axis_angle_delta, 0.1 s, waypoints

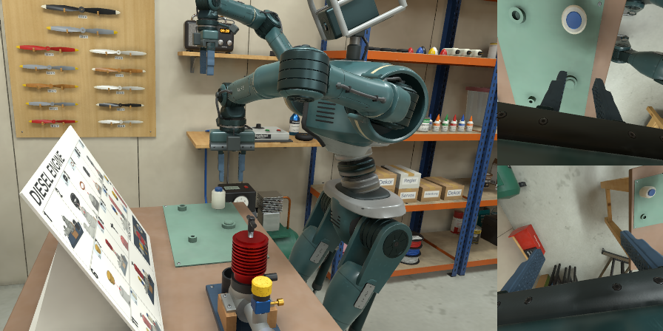R 387 -278 368, 0 0 -100, 0 100 0, 110. L 381 54 113, -1 1 -100, -99 14 1, 38. Base. Camera 630 991 403, -29 -92 -26, -96 29 5

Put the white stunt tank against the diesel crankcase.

right position: 0.0 0.0 0.0
left position: 0.3 -2.2 -0.4; rotation: -0.28 -0.18 0.94 1.1
base: 0.0 -0.1 0.0
